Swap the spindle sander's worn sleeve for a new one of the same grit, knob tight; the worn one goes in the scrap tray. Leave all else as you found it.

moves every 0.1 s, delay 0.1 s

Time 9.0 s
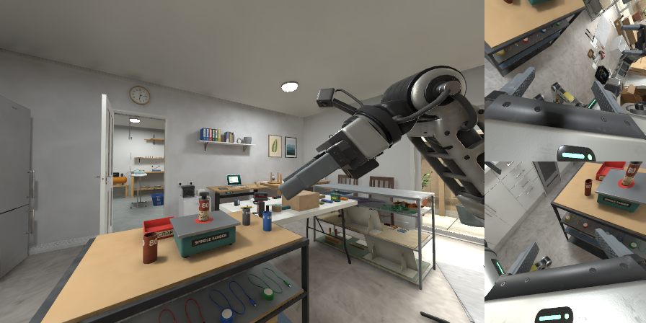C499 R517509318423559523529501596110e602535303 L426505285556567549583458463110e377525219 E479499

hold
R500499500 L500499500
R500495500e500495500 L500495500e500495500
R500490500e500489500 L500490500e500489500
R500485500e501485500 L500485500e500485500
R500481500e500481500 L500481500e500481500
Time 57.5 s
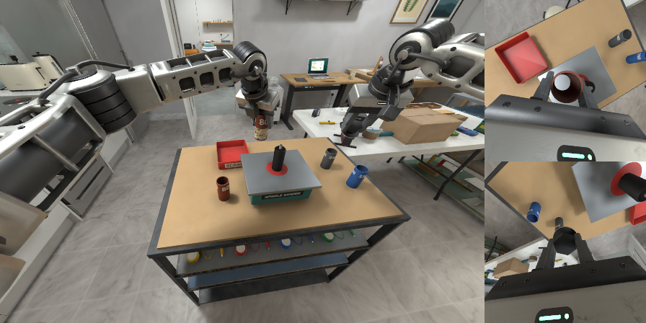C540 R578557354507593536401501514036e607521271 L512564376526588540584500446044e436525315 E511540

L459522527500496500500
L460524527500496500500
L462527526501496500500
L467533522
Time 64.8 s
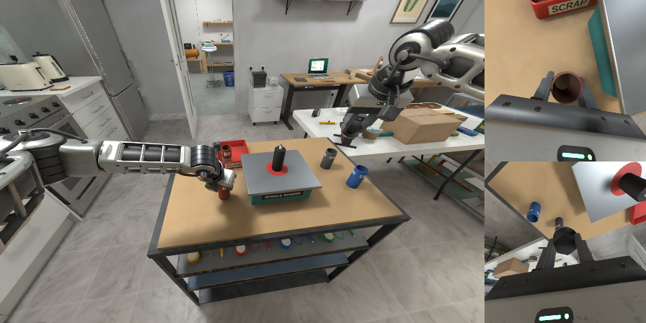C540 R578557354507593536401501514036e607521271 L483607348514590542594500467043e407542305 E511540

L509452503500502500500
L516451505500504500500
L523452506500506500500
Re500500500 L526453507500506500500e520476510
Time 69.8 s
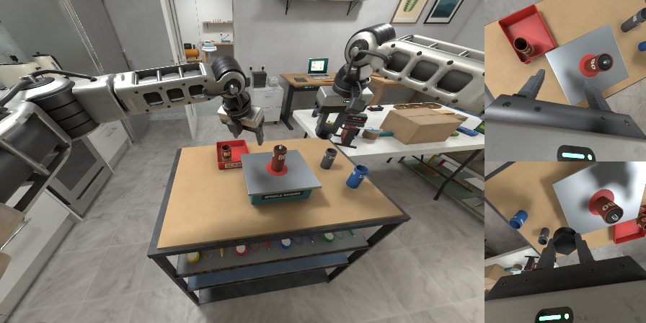C540 R555561357502598518400503497036e589520285 L498568360522590539587500452075e419525311 E511540

R457509505489491500500 L446500503499494501500
R459510505490492500500 L451500503500494501500
R460512505493493501500 L459500503500495500500
R468513505495495501500 L473500502499497500500
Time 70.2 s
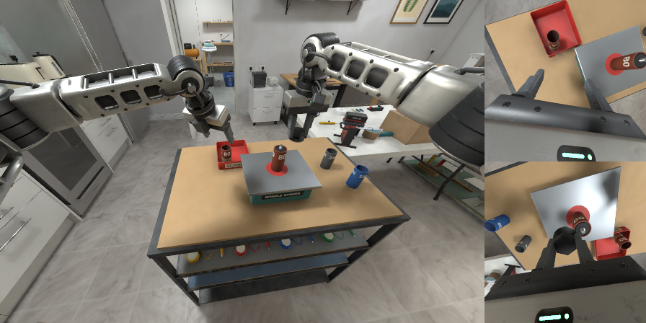C540 R537566359500600503401501484036e567521293 L476568361518590540591500459078e404527304 E511540

R480513503497497500500 L489500501
R491509502499499500500
R498504501 L501500500
hold
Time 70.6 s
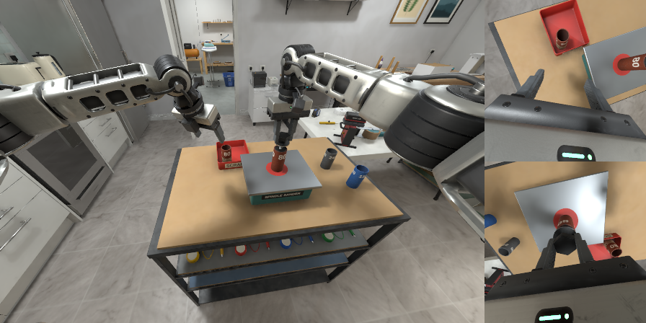C540 R531570360500600500402500482036e559523294 L473568361517590539592500460078e402527302 E511540

hold
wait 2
R500504500499500500490
R500509501
R499511501
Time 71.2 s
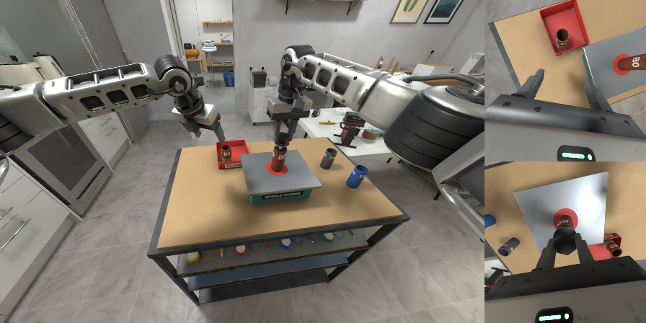C540 R531571360500600500402500482035e559524294 L473568361517590540592500460078e402527303 E511540

R500510500
hold
R500502500
hold
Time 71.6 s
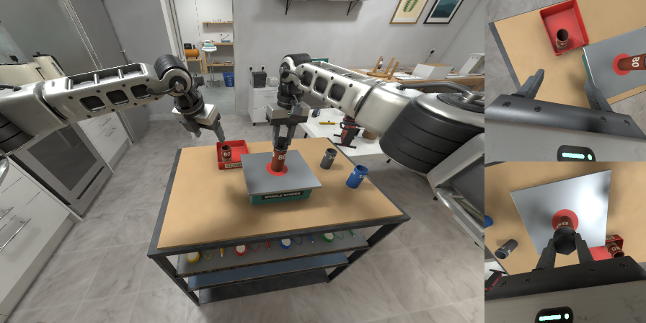C540 R531574360500600500402500482035e559525294 L473568361517590540592500460078e402527303 E511540

hold
R500502500500523500500
R500502500500546500500
R500502500500554500500
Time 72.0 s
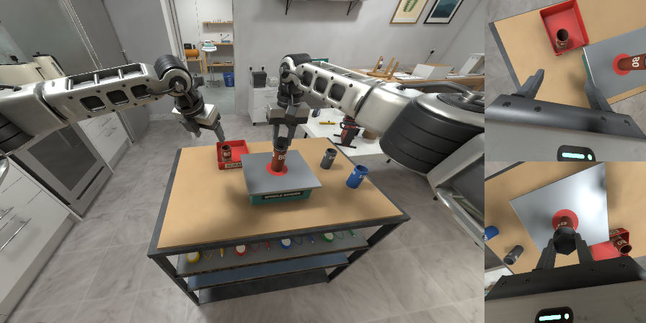C540 R531574360500600500401500515035e559525294 L473568361517590540592500460078e402527303 E511540

R500502500500555500500
R500502500500555500500
R500502500500555500500
R501502500500556500500
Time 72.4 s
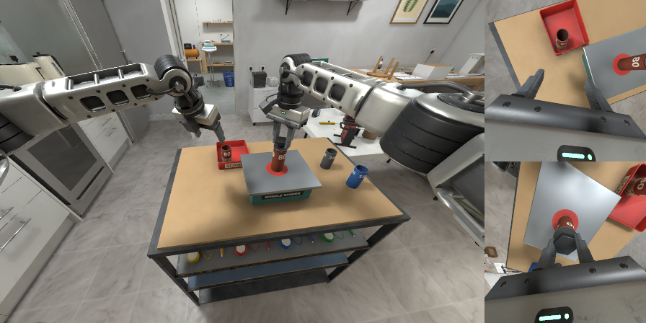C540 R531574360500600500444500583035e559525294 L473568361517590540592500460078e402527303 E511540

R501502500500556500500
R501502500500555500500
R500502500500555500500
R500502500500556500500
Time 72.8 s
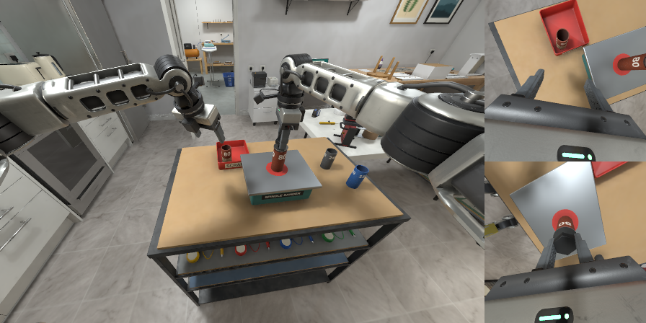C540 R531574360500600500524500597035e560525294 L473568361517590540592500460078e403527303 E511540

R501502500500555500500
R501502500500555500500
R501502500500556500500
R501502500500556500500
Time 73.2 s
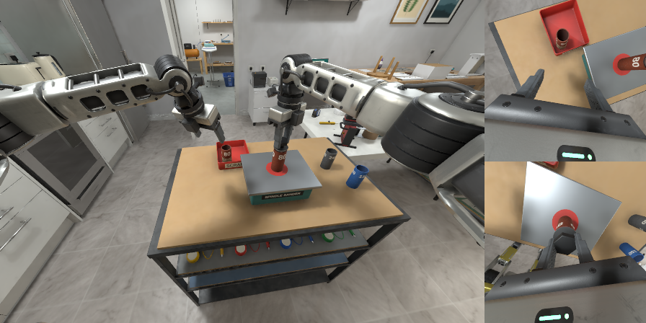C540 R531574360500600500588500547035e560525294 L473568361517590540592500460078e403527303 E511540

R500502500500555500500
R500502500500555500500
R500502500500555500500
R500502500500555500500
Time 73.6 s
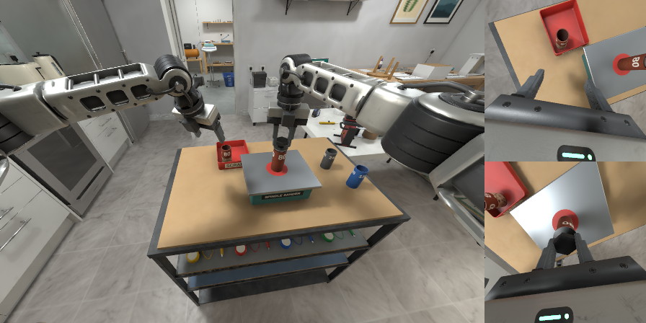C540 R531574360500600500594500467035e560525294 L473568361517590540592500460078e402527303 E511540

R500502500500556500500
R500502500500556500500
R500502500500555500500
R500502500500555500500
